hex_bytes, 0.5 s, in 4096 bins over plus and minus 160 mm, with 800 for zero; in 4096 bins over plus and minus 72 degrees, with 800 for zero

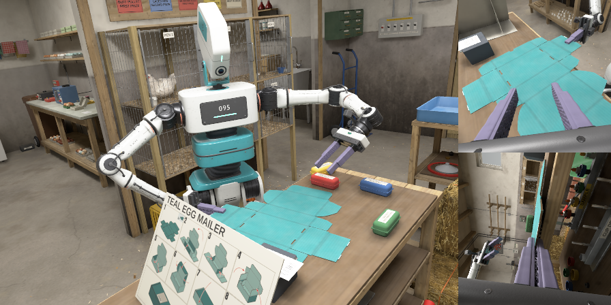R -95 659 1137, 88 -1 -48, 0 100 0, 2. L 298 498 1115, -76 57 -31, -37 0 93, 60. Base. Camera 671, -4 34 94, 99 10 0

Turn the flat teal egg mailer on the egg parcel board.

AC58066907F3668800FFA80080080080080080087F800800800
